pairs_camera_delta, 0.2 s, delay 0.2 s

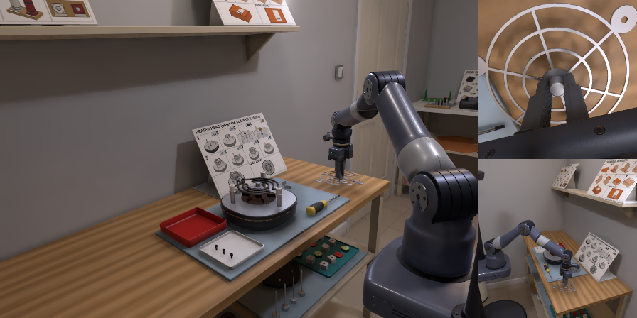R 411 62 1388, 5 95 32, 71 -26 66, 17. Base. Camera 571, -5 -95 -31

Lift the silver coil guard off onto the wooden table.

position x=+17 y=+20 z=+19 rotation rx=+0.2 ry=+0.1 rz=-0.1 grip=-17 | base forward=+0 left=+0 turn_left=+0.0
